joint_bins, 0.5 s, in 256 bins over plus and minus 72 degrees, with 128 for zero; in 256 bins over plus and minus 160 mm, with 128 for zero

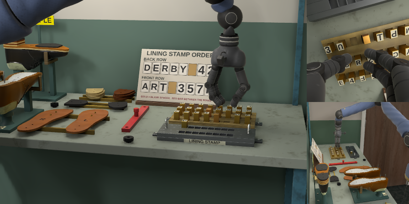R joints -5 119 -22 89 -62 29 28, 513 -899 883, 0 0 -100, 44 90 0, 24, tips 0 -24 177, 15 22 178, -15 23 179. Torso joints 531. Base. Camera -1084 -784 1294, 96 7 -25, 7 -100 -1

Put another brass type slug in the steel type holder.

100 122 157 99 116 131 205 40 128 128 128 128 128 128 128 128 128 129 128 128 128
